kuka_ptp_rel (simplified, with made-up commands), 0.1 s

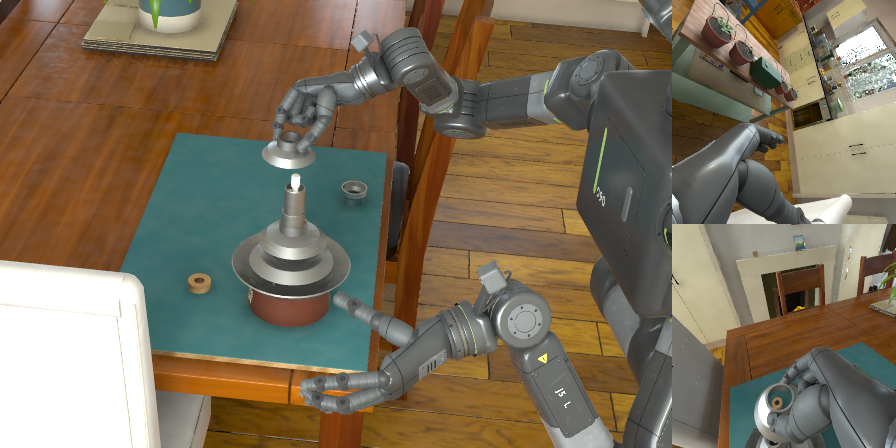R joints 42 47 -20 127 32 -94 99, 508 -264 1086, 51 45 -74, 66 -75 1, 21, tips 15 21 124, 16 70 125, 7 45 63, -10 43 56, -22 42 51. L joints 21 26 -1 133 6 -77 132, 521 289 1130, 90 -43 -1, -39 -83 41, 96, tips 15 12 123, 21 -106 124, 4 -106 125, -13 -107 122, -28 -104 102. Torso joints 312. Base. Camera 692 1267 1958, -14 -82 -55, -99 13 6

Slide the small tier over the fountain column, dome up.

R: PTP_REL {A1 -0.40, A2 0.02, A3 -0.99, A4 0.56, A5 -0.77, A6 0.22, A7 0.96}
R: GRIP(5.6)
L: PTP_REL {A1 -0.15, A2 -0.03, A3 0.00, A4 -0.04, A5 -0.06, A6 0.15, A7 0.01}
